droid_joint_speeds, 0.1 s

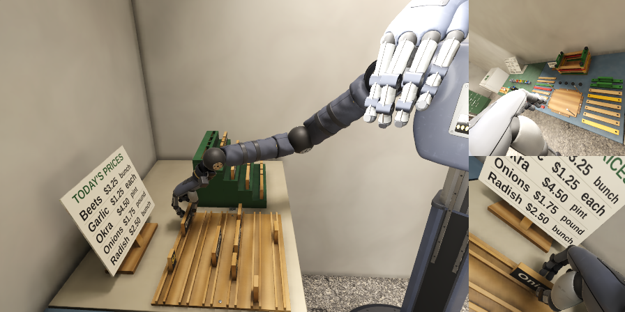R joints 4 45 13 72 24 -57 32, 467 -660 57, 0 0 -100, 66 -75 0, 18, tips 15 30 125, 24 63 126, 6 63 126, -9 40 65, -21 39 59. L joints 118 7 -81 87 81 -97 79, 504 -69 536, 0 0 -100, -100 0 0, 96, tips 15 12 123, 21 -106 124, 4 -106 125, -13 -107 122, -28 -104 102. Torso joints 803. Base. Camera 900 52 633, -62 -67 -41, -72 69 -3

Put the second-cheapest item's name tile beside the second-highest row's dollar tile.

[0.03, -0.03, -0.03, -0.10, -0.02, 0.09, -0.02, 0.91, 0.001, 0.019, 0.000, 0.000, -0.025, 0.001, 0.000, -0.026, 0.001, 0.000, 0.000, 0.000, 0.000, 0.000, 0.000, 0.00, 0.00, 0.00, 0.00, 0.00, 0.00, 0.00, 0.00, 0.000, 0.000, 0.000, 0.000, 0.000, 0.000, 0.000, 0.000, 0.000, 0.000, 0.000, 0.000, 0.000, 0.000, 0.000, 0.000, 0.000, 0.000, 0.00]
